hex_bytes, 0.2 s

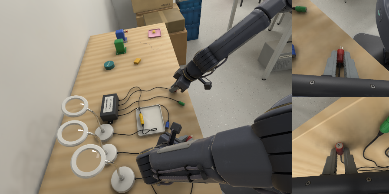R 44 560 540, -52 82 24, -42 0 -91, 12. L 68 559 274, 51 63 58, 75 0 -66, 12. Camera 576, -11 74 66, 99 15 0

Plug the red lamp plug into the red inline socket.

7B180C78D7F67F982BFED8797EC7A08297D2833FEE
